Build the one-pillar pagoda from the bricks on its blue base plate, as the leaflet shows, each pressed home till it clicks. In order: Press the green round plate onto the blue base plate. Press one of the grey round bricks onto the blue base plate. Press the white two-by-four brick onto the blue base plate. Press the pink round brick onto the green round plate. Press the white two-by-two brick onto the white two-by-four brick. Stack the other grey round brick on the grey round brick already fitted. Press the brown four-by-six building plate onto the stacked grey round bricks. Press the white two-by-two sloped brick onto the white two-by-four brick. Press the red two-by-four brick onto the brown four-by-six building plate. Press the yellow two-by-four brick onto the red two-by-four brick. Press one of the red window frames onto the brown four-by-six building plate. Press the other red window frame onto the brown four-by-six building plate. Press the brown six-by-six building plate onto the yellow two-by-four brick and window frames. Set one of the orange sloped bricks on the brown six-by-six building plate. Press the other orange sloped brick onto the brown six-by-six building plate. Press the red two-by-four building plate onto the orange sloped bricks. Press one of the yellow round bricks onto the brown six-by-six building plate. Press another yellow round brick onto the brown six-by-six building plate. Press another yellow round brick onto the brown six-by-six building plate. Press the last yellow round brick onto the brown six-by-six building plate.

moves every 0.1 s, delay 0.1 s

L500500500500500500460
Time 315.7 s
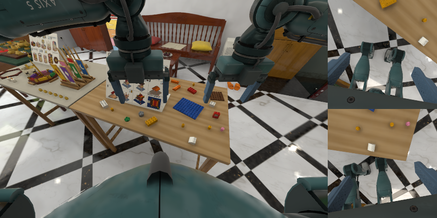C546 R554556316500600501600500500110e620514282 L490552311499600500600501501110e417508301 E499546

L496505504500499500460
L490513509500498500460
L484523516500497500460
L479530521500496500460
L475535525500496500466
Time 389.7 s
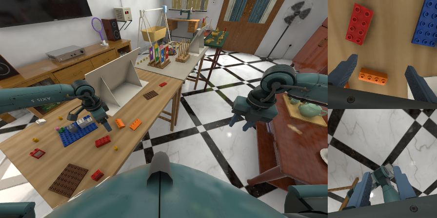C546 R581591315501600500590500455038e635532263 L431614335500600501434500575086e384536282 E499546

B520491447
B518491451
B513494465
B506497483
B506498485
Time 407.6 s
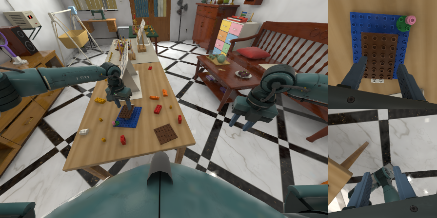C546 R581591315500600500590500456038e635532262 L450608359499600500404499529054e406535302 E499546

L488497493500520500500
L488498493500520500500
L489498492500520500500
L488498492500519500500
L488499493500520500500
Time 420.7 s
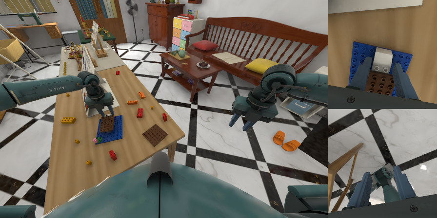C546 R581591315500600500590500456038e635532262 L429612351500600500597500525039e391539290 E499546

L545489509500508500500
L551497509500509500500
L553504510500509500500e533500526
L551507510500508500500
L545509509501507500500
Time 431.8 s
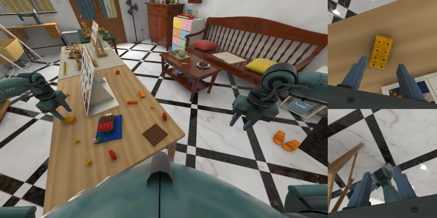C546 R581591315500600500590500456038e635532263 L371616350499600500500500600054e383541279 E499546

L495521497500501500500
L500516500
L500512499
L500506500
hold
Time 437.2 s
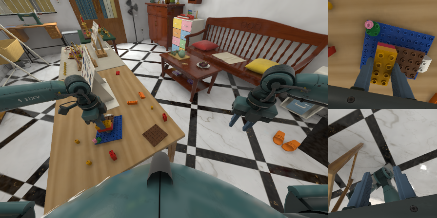C546 R581591314500600500590500456038e635532262 L434606328499600499475501597031e382536278 E499546

L500501500
L500503500500500500510
L500503500500500500508
L500501500
hold
L500498500
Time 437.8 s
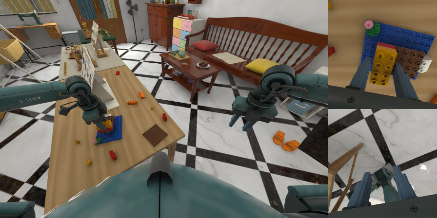C546 R581591315500600500590500456038e635532262 L434607329499600499475500597039e382536278 E499546

L500488500
L500478499500502500500
L503479495500507500500
L506486490500513500500
L509494486500517500500e498494496
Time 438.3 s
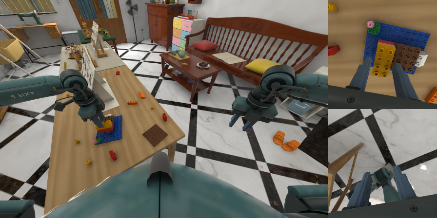C546 R581592315500600500590500456038e635532262 L435599327499600500482500598039e381534277 E499546

L510499484500519500500
L510501483500519500500
L510502483499519500500
L510503483499518500500
L511504484500518500500
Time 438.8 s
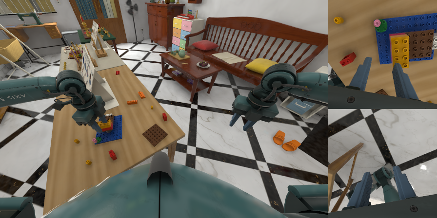C546 R581591314500600500590500456038e635532262 L439598320499600500512500599039e380532275 E499546

L510504484500518500500
L510505484500519500500
L510505484500519500500
L510506484500518500500
L510506484500518500500
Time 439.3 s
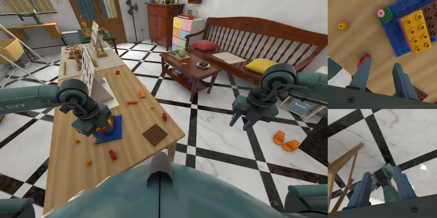C546 R581591315500600500590500455038e635532262 L444600311499600500544500590039e380533275 E499546

L510506484500519500500
L509506484500519500500
L509507484500518500500e501499503
L509508485500518500500
L510509486499518500500
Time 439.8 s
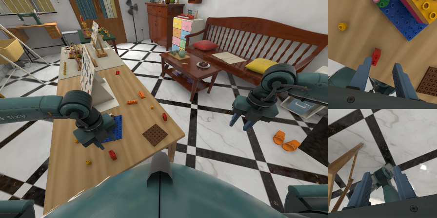C546 R581591315500600500590500455038e635532262 L449604303499600500571500570039e381535276 E499546

L508512487499513500500
L506512490500508499500
L504508494
L502503498500501500500
L500500500
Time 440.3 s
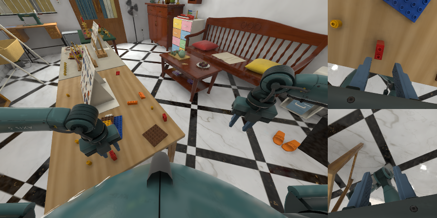C546 R581592315500600500590500456038e635532263 L453610297500600500584500554039e382537279 E499546

hold
hold
L500500500
L496503501500499500500
L490509503500497500500
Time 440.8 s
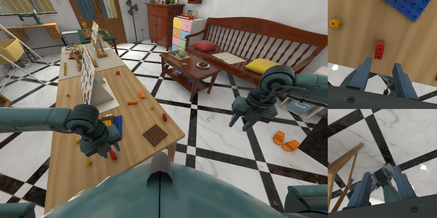C546 R581592315500600500590500456038e635532262 L452610297500600500584500555039e382537278 E499546

L488517504500496500500
L492523503500496500500
L497523501
L500518500
L500511500
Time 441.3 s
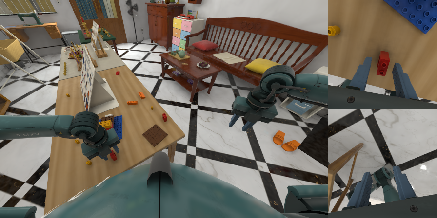C546 R581592315500600500590500456038e635532262 L449619298499600500581501559039e381541277 E499546

hold
hold
hold
L501500500500500499461
hold
L500500500500500500500
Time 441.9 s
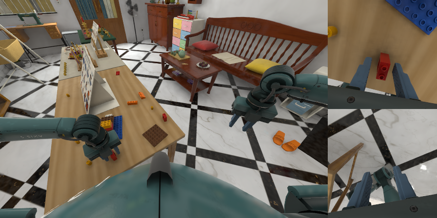C546 R581592315500600500590500455038e635532262 L449621298500600500581500559035e381542277 E499546

hold
hold
hold
hold
hold
L498488503500501500500
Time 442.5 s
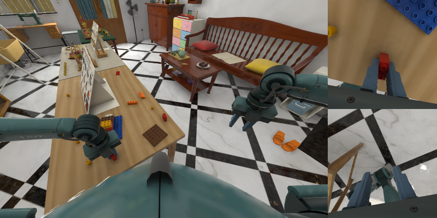C546 R581592315500600500590500456038e635532262 L449621298500600500581500559015e381542277 E499546

L496474507500503500500
L491463514500505500500
Re500501500 L486458521500506500500e495480490
L483456528500507501500
L481456531500508501500
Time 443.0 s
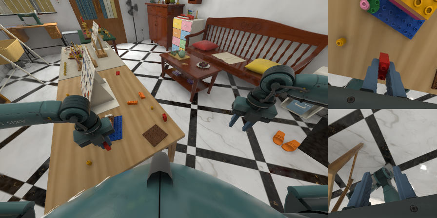C546 R581592314500600500590500456038e635533263 L445605305500600500585500552015e379536273 E499546

L479458533500509500500
L478461536500509500500
L476467539500508501500
L475477542501508501500
L475499540501508500500
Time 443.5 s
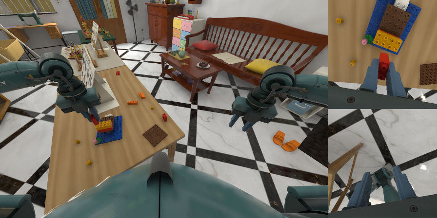C546 R581592314500600500590500456038e635533262 L434585324500600500592500539015e379529273 E499546

L478521536500508500500e506502511
L485538525500508501500
L492542514501507501500
L497538505501505501500
L498529501501503500500
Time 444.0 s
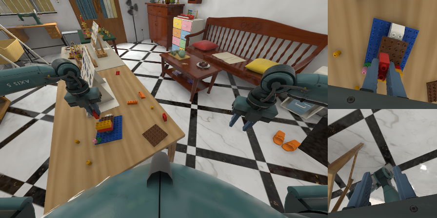C546 R581591315500600500590500456038e635533262 L426598337500600500596500526015e382531278 E499546

L500516500
hold
hold
hold
L502503495499500500500
L503505491498500500500
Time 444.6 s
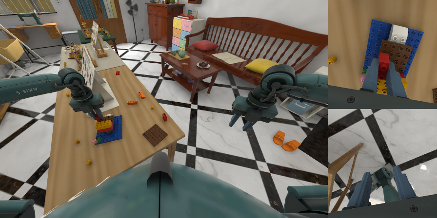C546 R581591315500600500590500455038e635533262 L426604338500600500597500525015e382534278 E499546

L503506491
L501505495
L500504498
L500503499
L500503500
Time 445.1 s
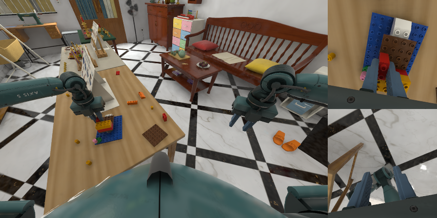C546 R581591315500600500590500455038e635533262 L426606335500600499597501525015e382535278 E499546

L499503500
L499503500
L500503500
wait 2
L500501500
L500499500
L500498500
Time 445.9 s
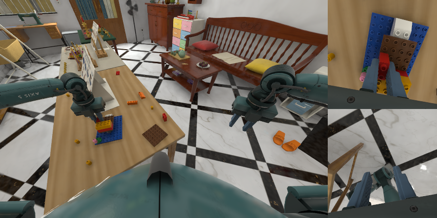C546 R581591315500600500590500456038e635533263 L426607335499600499597501525015e382535278 E499546

L500497500
hold
hold
L500499500
hold
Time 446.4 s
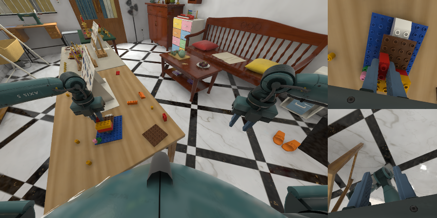C546 R581591315500600500590500456038e635533262 L426606334500600499597501525015e382535278 E499546

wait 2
L499499501
hold
L499500500500500499500
L500502499
L500503499
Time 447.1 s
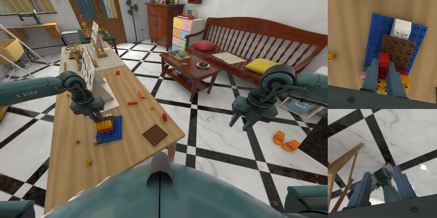C546 R581591315500600500590500455038e635533262 L426606335500600499597500525015e381535277 E499546

L500504499
L500504499
L500503500
L500503500
L500504500
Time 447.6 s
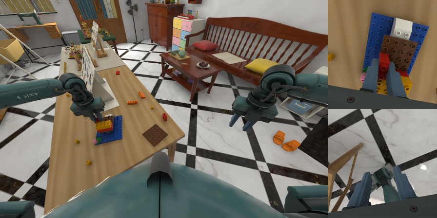C546 R581591315500600500590500455038e635533263 L426607334500600499597500525015e381535277 E499546

hold
L500504499
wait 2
L500504500500500500500
L501506500
hold
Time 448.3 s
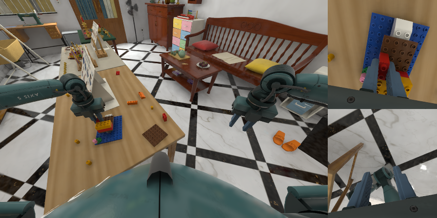C546 R581591315500600500590500455038e635533263 L426608334500600499597500525015e381536277 E499546

hold
L500503500
L500501499
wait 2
L500501500
hold
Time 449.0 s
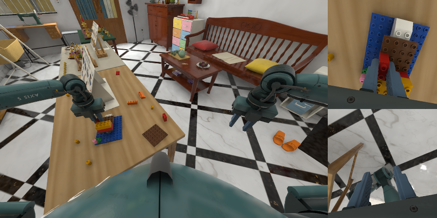C546 R581591315500600500590500456038e635533262 L426608334500600499597500525015e381536277 E499546

hold
hold
L500501500500500500510
L500500500500500500509
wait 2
L500498500
